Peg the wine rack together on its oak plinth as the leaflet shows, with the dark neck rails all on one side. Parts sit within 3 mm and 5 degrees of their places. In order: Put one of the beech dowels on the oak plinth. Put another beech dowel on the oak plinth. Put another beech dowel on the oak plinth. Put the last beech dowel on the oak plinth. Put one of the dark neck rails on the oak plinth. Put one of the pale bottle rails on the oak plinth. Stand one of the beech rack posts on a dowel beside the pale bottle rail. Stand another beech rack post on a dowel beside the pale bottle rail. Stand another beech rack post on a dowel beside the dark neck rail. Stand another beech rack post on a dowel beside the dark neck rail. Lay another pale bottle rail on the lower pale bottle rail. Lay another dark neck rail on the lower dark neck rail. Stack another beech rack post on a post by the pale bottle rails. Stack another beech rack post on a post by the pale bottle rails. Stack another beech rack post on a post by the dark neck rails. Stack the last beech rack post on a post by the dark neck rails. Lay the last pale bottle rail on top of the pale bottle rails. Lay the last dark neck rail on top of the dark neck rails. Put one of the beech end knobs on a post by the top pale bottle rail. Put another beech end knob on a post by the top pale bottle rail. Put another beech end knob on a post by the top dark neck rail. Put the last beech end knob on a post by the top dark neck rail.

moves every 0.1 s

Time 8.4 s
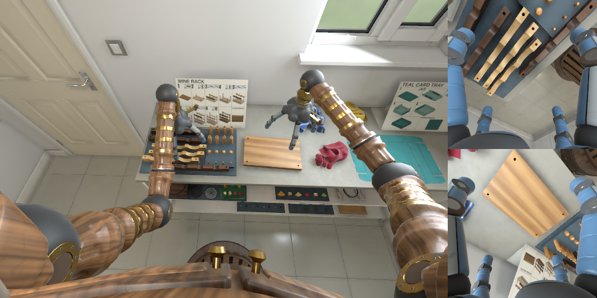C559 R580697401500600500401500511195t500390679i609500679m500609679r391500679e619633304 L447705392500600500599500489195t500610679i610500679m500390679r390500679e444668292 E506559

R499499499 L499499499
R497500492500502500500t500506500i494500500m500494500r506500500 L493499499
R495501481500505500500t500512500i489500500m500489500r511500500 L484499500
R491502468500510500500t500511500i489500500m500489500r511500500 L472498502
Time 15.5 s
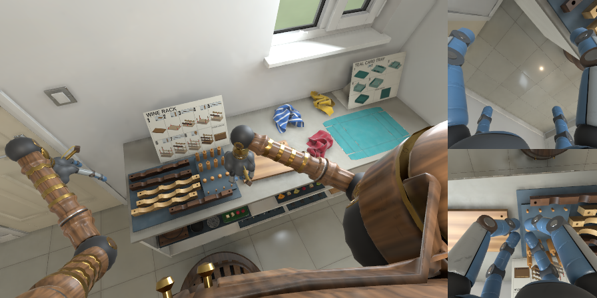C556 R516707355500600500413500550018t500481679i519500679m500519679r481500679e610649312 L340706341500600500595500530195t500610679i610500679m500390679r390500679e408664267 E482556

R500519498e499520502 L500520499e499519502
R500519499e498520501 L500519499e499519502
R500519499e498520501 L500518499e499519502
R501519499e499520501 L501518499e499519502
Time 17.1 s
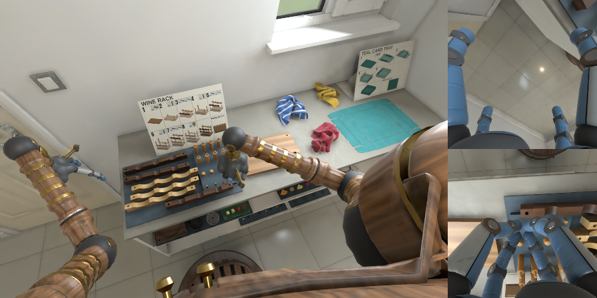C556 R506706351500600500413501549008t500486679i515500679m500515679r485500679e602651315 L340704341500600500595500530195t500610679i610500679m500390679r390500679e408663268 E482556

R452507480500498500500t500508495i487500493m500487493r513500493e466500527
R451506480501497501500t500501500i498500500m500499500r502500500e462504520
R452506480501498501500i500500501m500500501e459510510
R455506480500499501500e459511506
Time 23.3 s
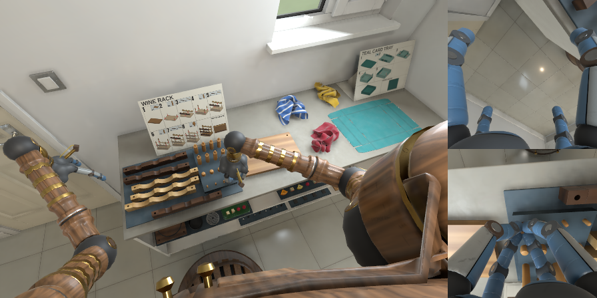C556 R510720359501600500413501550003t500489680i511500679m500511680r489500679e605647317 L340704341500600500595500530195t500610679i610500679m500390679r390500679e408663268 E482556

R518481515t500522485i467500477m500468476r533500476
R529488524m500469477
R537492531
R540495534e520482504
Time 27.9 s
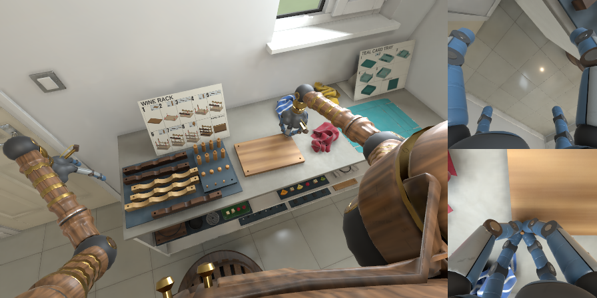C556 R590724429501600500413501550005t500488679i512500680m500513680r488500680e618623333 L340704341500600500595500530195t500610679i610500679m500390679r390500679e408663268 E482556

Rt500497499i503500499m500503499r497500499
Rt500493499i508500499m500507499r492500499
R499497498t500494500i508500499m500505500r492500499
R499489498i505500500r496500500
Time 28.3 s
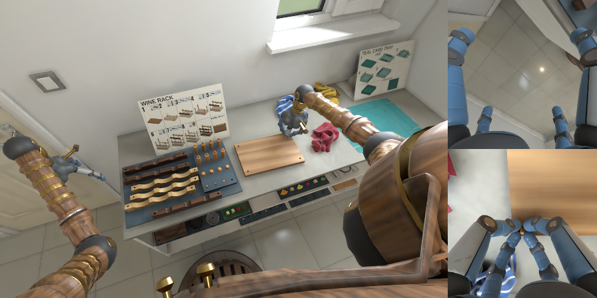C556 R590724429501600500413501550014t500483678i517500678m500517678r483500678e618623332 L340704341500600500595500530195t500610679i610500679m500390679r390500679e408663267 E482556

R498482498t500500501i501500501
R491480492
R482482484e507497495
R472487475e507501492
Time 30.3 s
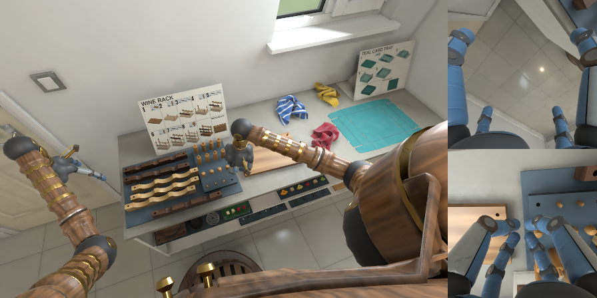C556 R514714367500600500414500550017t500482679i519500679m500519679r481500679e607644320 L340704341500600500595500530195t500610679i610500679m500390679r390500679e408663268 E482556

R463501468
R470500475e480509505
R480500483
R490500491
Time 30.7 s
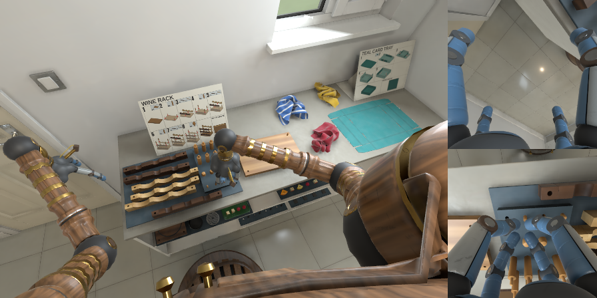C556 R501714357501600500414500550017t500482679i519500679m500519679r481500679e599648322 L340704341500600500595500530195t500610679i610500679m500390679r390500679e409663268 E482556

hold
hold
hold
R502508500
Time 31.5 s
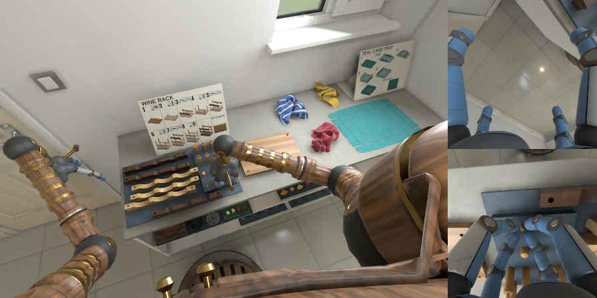C556 R500723356500600500413500550016t500482679i519500679m500518679r481500679e598650319 L340704341500600500595500530195t500610679i610500679m500390679r390500679e408663268 E482556

R500504499i494500500m500495500r505500500
Rt500506500i494500499m500495500r505500500
Rt500506500i494500499m500495500r505500500
Rt500502500i494500500m500494500r505500500
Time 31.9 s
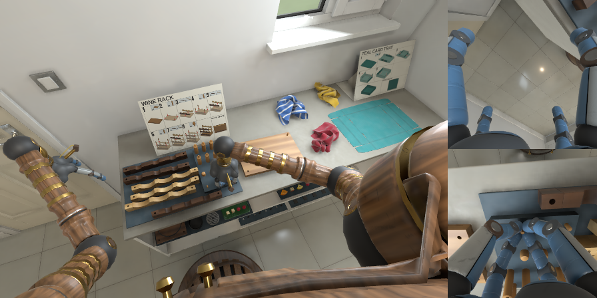C556 R500724356500600500413500550005t500489680i513500680m500513680r486500679e598650319 L340704341500600500595500530195t500610679i610500679m500390679r390500679e408663268 E482556

R501498499t500500499i499500499m500499499r506500500
R501488499r507500499
R501477500t500509496i490500495m500490495r508500495
R503473508t500517491i477500487m500478488r518500487
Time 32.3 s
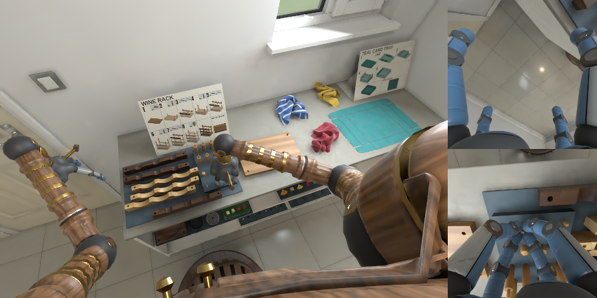C556 R501718356500600500413500550004t500489680i513500680m500513679r489500680e598649320 L340704341500600500595500530195t500610679i610500679m500390679r390500679e408663268 E482556

R507476517t500522487i467500479m500469480r527500480
R511481529500499500500t500522486i468499478m501469478r528500479
R515486539t500519488i472499481m501472481r525500482
R517490543
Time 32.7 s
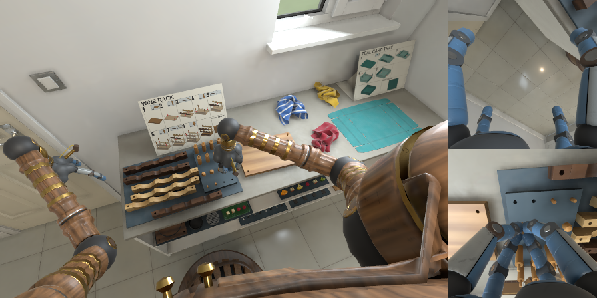C556 R505710369500600500413500549001t500490679i511500680m499511679r490500679e600645326 L340704341500600500595500530195t500610679i610500679m500390679r390500679e408663268 E482556

R517492544t500517490i475499483m501475484r522500485
R517494544e501483518
R517496545e500483519
R517499545t500518489i473499482m502474483r524501484e497485517
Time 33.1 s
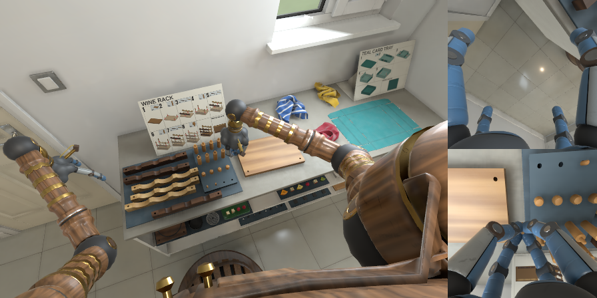C556 R512708389500600500413500549001t500490679i511500680m499511680r489500679e600638333 L340704341500600500595500530195t500610679i610500679m500390679r390500679e408663268 E482556

R516503543t500520487i470499479m502471480r527501481e495487516
R515509540t500522485i468499476m502468477r529501478e493490514
R513516534t500523484i466499475m502466475r531500477e491494511
R509518522t500523485m502466476
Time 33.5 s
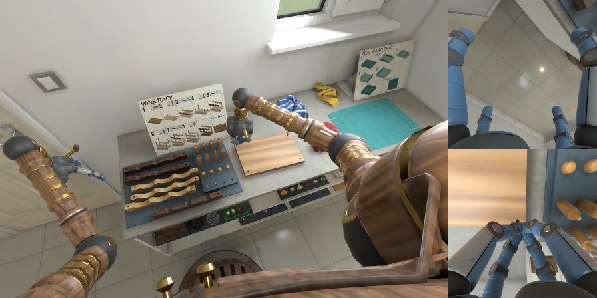C556 R519712407500600499413501549001t500491679i510500680m499511679r490500679e597633339 L340704341500600500595500530195t500610679i610500679m500390679r390500679e408663267 E482556

R504517509m502467476
R502510501
hold
hold
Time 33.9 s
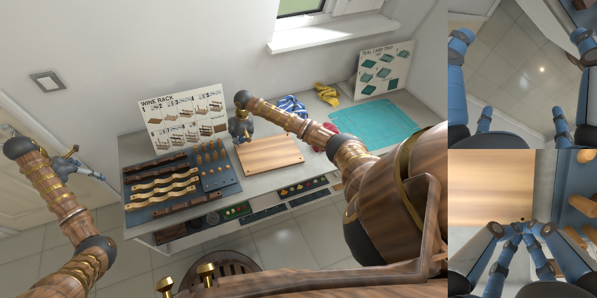C556 R520717410500600500413500549001t500491679i510500680m500511679r490500679e596634339 L340704341500600500595500530195t500610679i610500679m500390679r390500679e408663267 E482556

R500500499
hold
R500502498
R500504497
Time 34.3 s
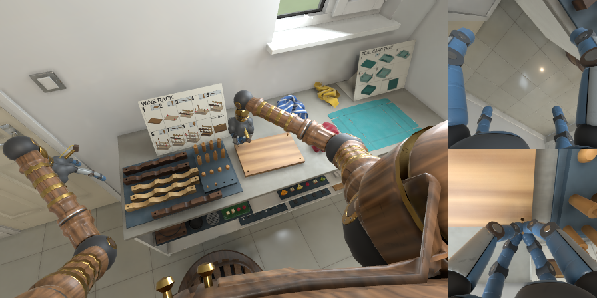C556 R520717410500600500413500549001t500491679i510500680m500511679r490500679e596634339 L340704341500600500595500530195t500610679i610500679m500390679r390500679e408663267 E482556

R500504497
R500504498
R501505498
R500505498
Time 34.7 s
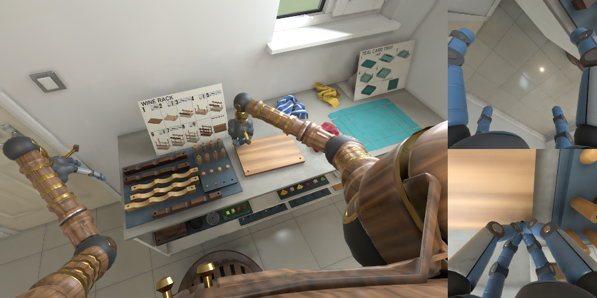C556 R520720410500600500413500549001t500491679i510500680m500511679r490500679e596635338 L340704341500600500595500530195t500610679i610500679m500390679r390500679e408663268 E482556

R500504499
R500504499
R500504499
R500504499m503466476r530501478
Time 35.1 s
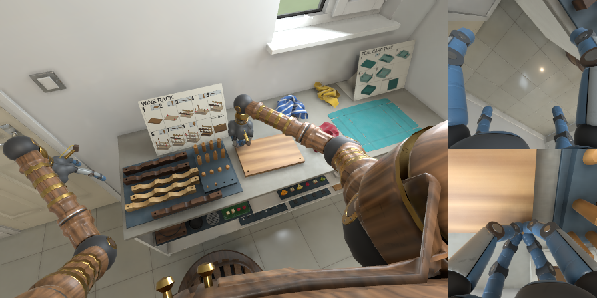C556 R520722410500600500413500549001t500491679i510500680m500511679r490500679e595636338 L340704341500600500595500530195t500610679i610500679m500390679r390500679e408663268 E482556

R500504499
R500504500
R500504500
R500504499
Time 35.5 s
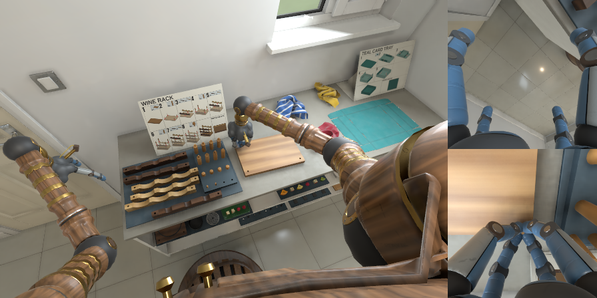C556 R520724410500600500413500549001t500491679i510500680m500511679r490500679e594637338 L340704341500600500595500530195t500610679i610500679m500390679r390500679e408663268 E482556

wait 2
Rt501519488i471499480m503471480r526501482
R500502499t500508496i487500493m501487493r511500494
Rt500499500i501500500m500501500r499500500
hold
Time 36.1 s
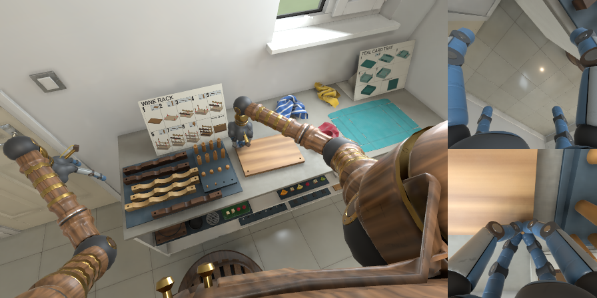C556 R520724410500600500413500549002t500490680i511500680m500511680r489500679e594637338 L340704341500600500595500530195t500610679i610500679m500390679r390500679e408663268 E482556

Rt500499499i501500499m500502499r499500499
Rt500499499i502500499r498500499
Rt500496500i505500500m500504500r496500500
R501499499t500492500i508500500m500508500r492500500
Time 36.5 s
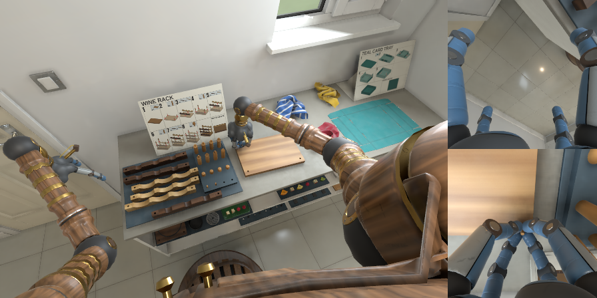C556 R520724410500600500413500549006t500488679i513500679m500514679r487500678e594637338 L340704341500600500595500530195t500610679i610500679m500390679r390500679e408663268 E482556

R501491499t500491500i508500500r494500501
R500481498i504500500m500504500r497500500e504493505
R497469492t500499500i501500500m501500500e507490505
R492462484t500502500i499500500m500499500e507492503
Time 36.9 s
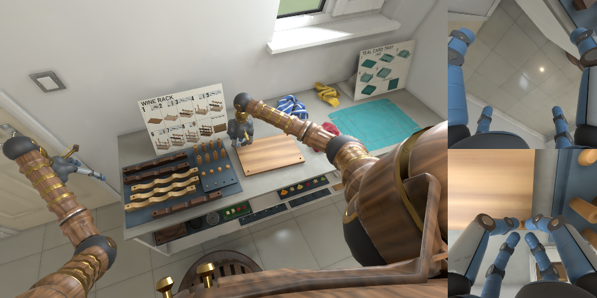C556 R520716408500600501413500549021t500479679i520500679m500520679r481500679e597634338 L340704341500600500595500530195t500610679i610500679m500390679r390500679e408663267 E482556

R485467472m500499500e504498499
R480476461i499500500m500499500e501504496
R477486455e498509493
R475494452499500500500e494512492
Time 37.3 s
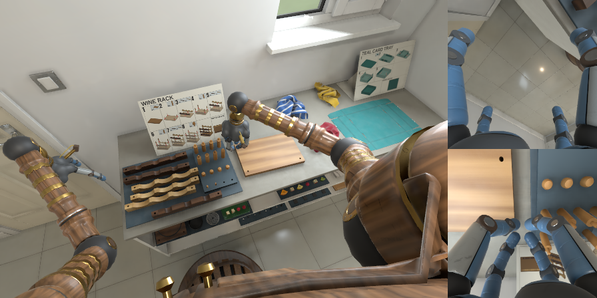C556 R513706396500600501413499549018t500481679i519500679m500519679r481500679e599636335 L340704341500600500595500530195t500610679i610500679m500390679r390500679e408663268 E482556

R474499452
R475502452
R476505452
R476506452
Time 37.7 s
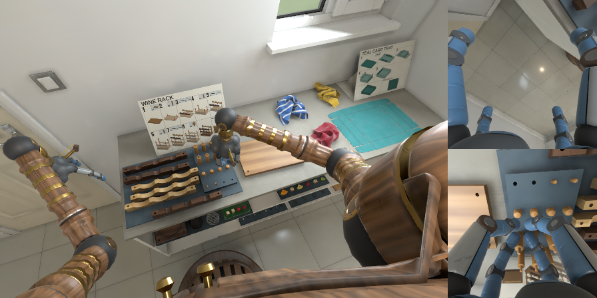C556 R500706372500600501413499550018t500481679i519500679m500519679r481500679e596643330 L340704341500600500595500530195t500610679i610500679m500390679r390500679e408663268 E482556

R476509453
R478513457499500500500e486513491
R485516469
R491515482
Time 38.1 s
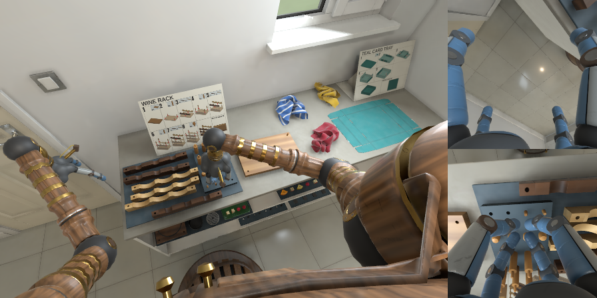C556 R492711356500600500413500550018t500481679i519500679m500519679r481500679e591649325 L340704341500600500595500530195t500610679i610500679m500390679r390500679e408663268 E482556

R497509492
R500502497
hold
hold
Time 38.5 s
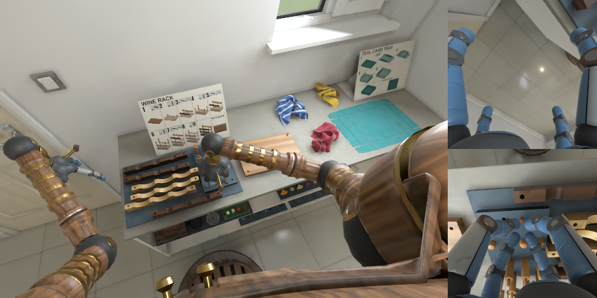C556 R490714353500600500413500550018t500481679i519500679m500519679r481500679e590650324 L340704341500600500595500530195t500610679i610500679m500390679r390500679e408663268 E482556

R501509499
R501518499
R501520499500501500500
R502518499t500503500i497500500m500497500r502500500
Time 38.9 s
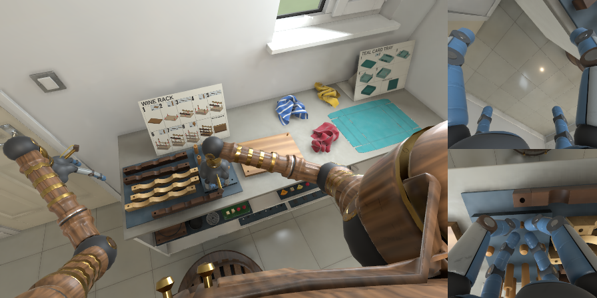C556 R490721353500600500413500550018t500481679i519500679m500519679r481500679e590651323 L340704341500600500595500530195t500610679i610500679m500390679r390500679e408663268 E482556

R501512499t500505500i495500500m500495500r504500500
R501504499t500505500i495500500m500495500r504500500
Rt500505500i494500500m500494500r505500500
Rt500505500i494500500m500494500r505500500
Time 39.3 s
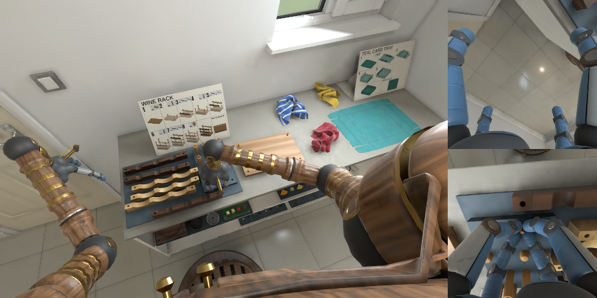C556 R490724353500600500414500550008t500486679i515500679m500514679r484500679e590652322 L340704341500600500595500530195t500610679i610500679m500390679r390500679e408663268 E482556

Rt500505500i494500500m500494500r505500500
R500498499t500500499i498500499m500499499r506500500
R501488499r506500499
R503478500t500511494i485500491m500485491r512500492
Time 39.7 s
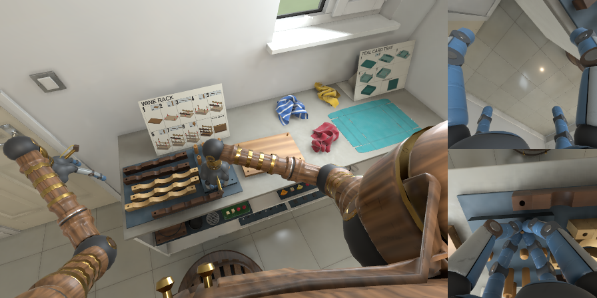C556 R490722353500600500414500550006t500487679i513500680m500513680r488500681e590652322 L340704341500600500595500530195t500610679i610500679m500390679r390500679e408663268 E482556

R512477503t500519490i473500484m500473484r522500484
R522481507t500524485i464500475m500465476r531500476
R536487512m501466476
R546492515i467499475
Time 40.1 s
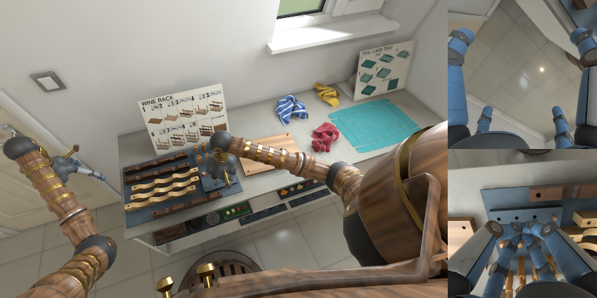C556 R497714355500600500414500550001t500490679i510500680m499510679r489500679e599648322 L340704341500600500595500530195t500610679i610500679m500390679r390500679e409663268 E482556

R550495516i467499476e538483493
R551497516
R550498517
R550499515
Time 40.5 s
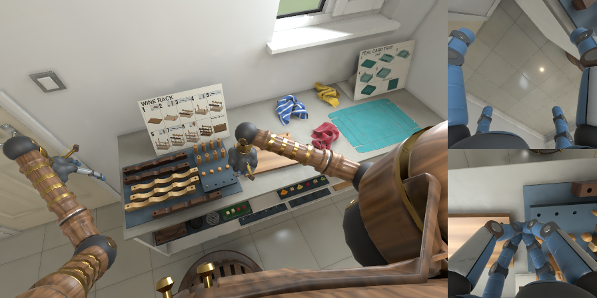C556 R522712364499600500414500550001t500490679i510500679m499510679r490500679e615641316 L340704341500600500595500530195t500610679i610500679m500390679r390500679e408663268 E482556

R550499516
R550499516
R550500516
R550501516
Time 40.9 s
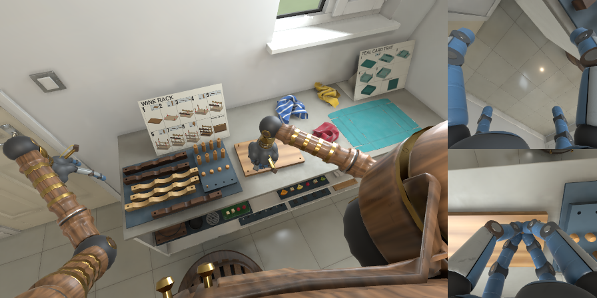C556 R545712371500600500414500550001t500490679i510500679m499510679r490500679e628633309 L340704341500600500595500530195t500610679i610500679m500390679r390500679e408663268 E482556

R549501516
R549501516
R549501516
R549501516
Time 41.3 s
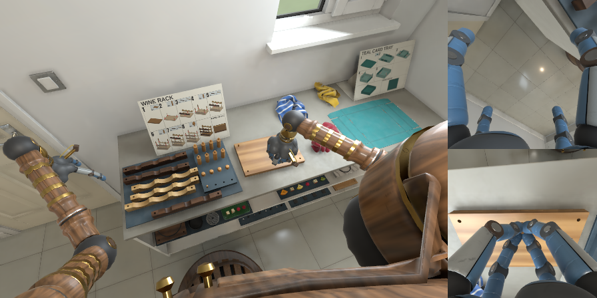C556 R567713379500600499414500550001t500490679i510500679m499510679r490500679e637627303 L340704341500600500595500530195t500610679i610500679m500390679r390500679e408663268 E482556

R550501516m503467476r530501477e514484494
R549502515
R549503515
R545504514
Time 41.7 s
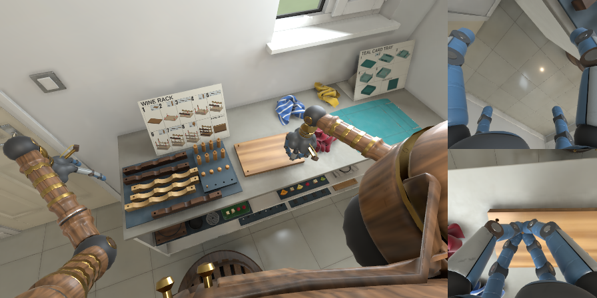C556 R586714385499600499414500550001t500490679i510500680m500510679r490500678e642621300 L340704341500600500595500530195t500610679i610500679m500390679r390500679e408663268 E482556

R535505511
R523506507
R511503503
hold
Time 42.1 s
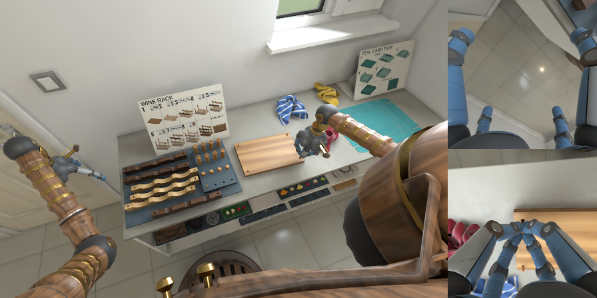C556 R600717390499600499414500550001t500490679i510500680m500510679r490500678e643620299 L340704341500600500595500530195t500610679i610500679m500390679r390500679e408663268 E482556

hold
hold
hold
hold
R498499499
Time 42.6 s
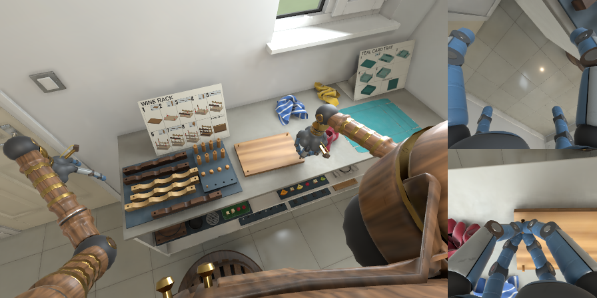C556 R600717390500600500414500550001t500490679i510500680m500510679r490500678e643620299 L340704341500600500595500530195t500610679i610500679m500390679r390500679e408663268 E482556

hold
hold
hold
R499500498
R499502498
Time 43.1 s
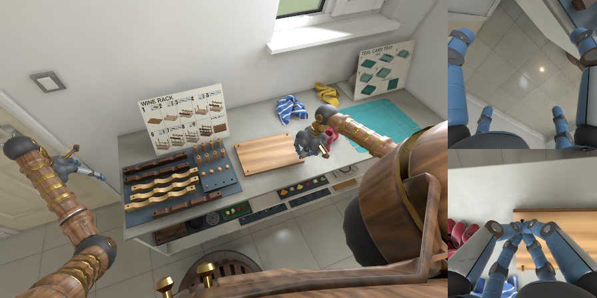C556 R600717390500600500414500550001t500490679i510500680m500510679r490500678e643620299 L340704341500600500595500530195t500610679i610500679m500390679r390500679e408663268 E482556

R500504499
R500505499
R499504499
R499503499
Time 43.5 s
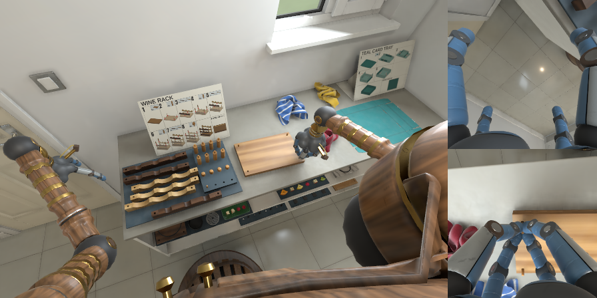C556 R600720390500600499414500550001t500490679i510500680m500510679r490500678e642622299 L340704341500600500595500530195t500610679i610500679m500390679r390500679e408663268 E482556

R499503499
R499504499t500522486i466499475m504467476r530501478
R500504499
R500504499
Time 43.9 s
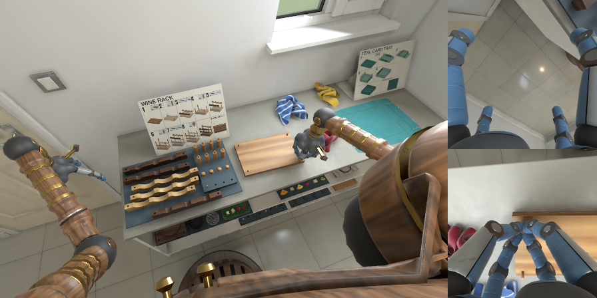C556 R600722390500600499414500550001t500490679i510500680m500510679r490500678e642622299 L340704341500600500595500530195t500610679i610500679m500390679r390500679e408663268 E482556

R500504499
R499504499
R499504499
R499504499
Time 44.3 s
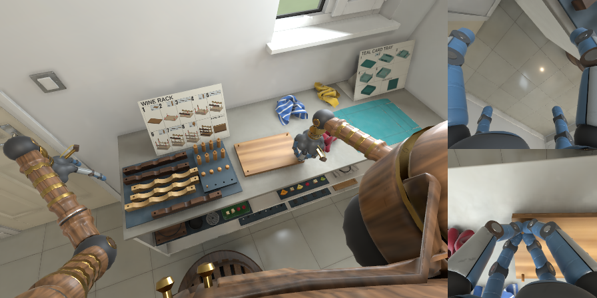C556 R600724390500600499414500550001t500490679i510500680m500510679r490500678e641623299 L340704341500600500595500530195t500610679i610500679m500390679r390500679e408663268 E482556

Re500498504
hold
hold
hold
Rt500516491i475499484m503476485r522500486
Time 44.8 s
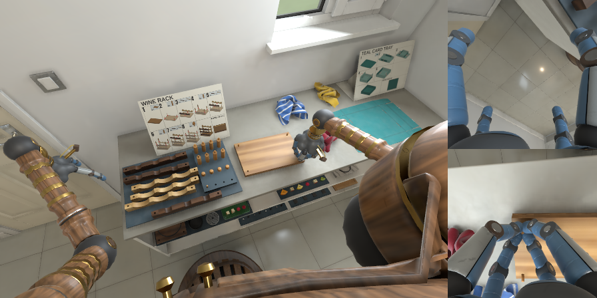C556 R600724391500600500414500550001t500490679i510500680m500510679r490500678e642622300 L340704341500600500595500530195t500610679i610500679m500390679r390500679e408663268 E482556

R500501499t500505497i492500496m501493496r507500496
Rt500499500i501500500m500501500r499500500
Rt500499500m500501500
Rt500498499i501500499m500501499r499500499
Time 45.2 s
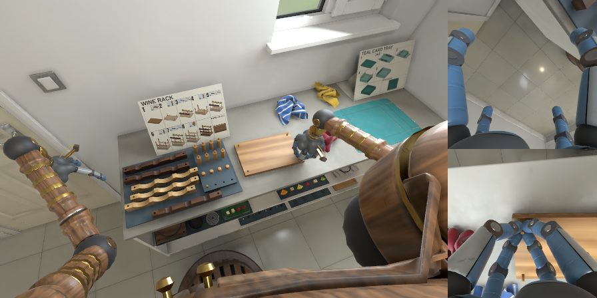C556 R600724391500600499414500550005t500488680i512500680m500512680r488500679e642622300 L340704341500600500595500530195t500610679i610500679m500390679r390500679e408663268 E482556

Rt500498499i502500499m500502499r498500499
Rt500494499i507500499m500506499r494500499
R499498498t500494500i508500499m500508499r492500500
R499490498t500496500m500505500r494500501
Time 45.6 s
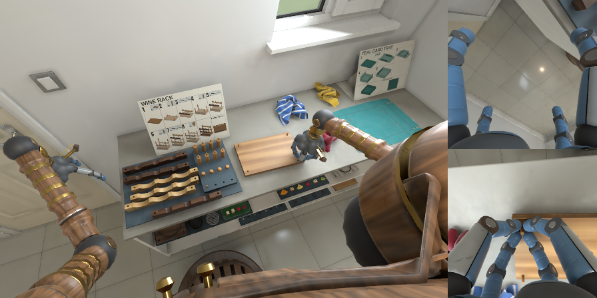C556 R600724390500600500414500550015t500482679i517500678m500517678r483500678e642623300 L340704341500600500595500530195t500610679i610500679m500390679r390500679e408663268 E482556

R497481498i502500500r498500501
R489480495
R478483491
R465487487i499500500
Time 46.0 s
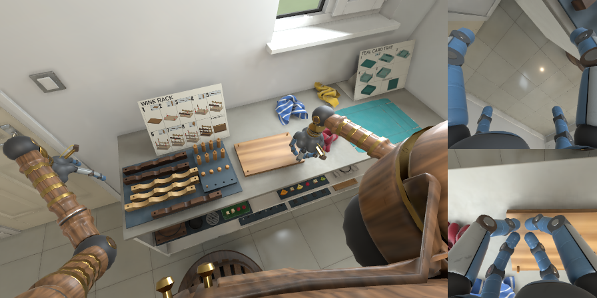C556 R595717389500600500414500550018t500481679i520500678m500519679r481500679e643621299 L340704341500600500595500530195t500610679i610500679m500390679r390500679e408663268 E482556

R455491484500499500500m500499500
R451494483
R450495482e488509512
R450497482
